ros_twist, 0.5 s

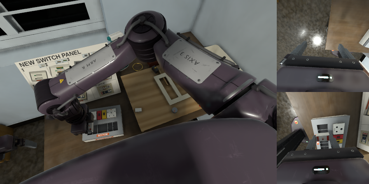R 339 136 118, -1 -1 -100, 98 -19 -1, 44. L 332 422 126, 0 0 -100, 0 -100 0, 110. Base. Head -20 60. Camera 117 -18 698, 47 -17 -87, -34 -94 0

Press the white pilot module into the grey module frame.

right_twist: {linear: {x: 0.005, y: 0.033, z: -0.037}, angular: {x: 0.00, y: -0.01, z: 0.02}}
right_gripper: {position: 0.034}
left_twist: {linear: {x: 0.000, y: -0.001, z: 0.000}, angular: {x: 0.00, y: 0.00, z: 0.00}}
left_gripper: {position: 0.110}
cmd_vel: {linear: {x: 0.000, y: 0.000}, angular: {z: 0.000}}
head: {pan: 0.00, tilt: 0.00}
